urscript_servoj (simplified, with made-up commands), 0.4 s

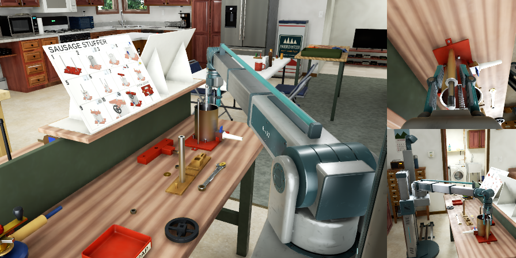R joints 56 95 252 250 0 -95 -130, 589 -794 158, 0 0 -100, -96 27 0, 36. Torso joints 637. Base. Camera 48 573 603, 40 -84 -37, -90 -43 0
servoj([0.9751, 1.6528, 0.252, 0.250, 0.0012, -1.6501, -2.2709])
rq_move(160)
set_torso([0.637])
set_base([0.000, 0.000, 0.0000])

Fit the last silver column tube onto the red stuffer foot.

servoj([0.9752, 1.6814, 0.253, 0.251, 0.0013, -1.6786, -2.2710])
